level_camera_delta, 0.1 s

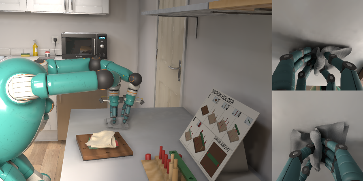R -108 541 1628, 1 100 0, -11 0 99, 0, tips 0 -7 147, 12 10 147, -12 9 148. L -51 533 1636, -24 97 -2, 12 1 -99, 34, tips 0 26 146, 12 -25 147, -12 -25 146. Base. Camera 559, 1 22 98, 100 -3 0

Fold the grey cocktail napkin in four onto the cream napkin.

R500502500500500500500t500521489i500485493m500485493 L506496501500500500501t500500500i500500500m500500500 B500500500
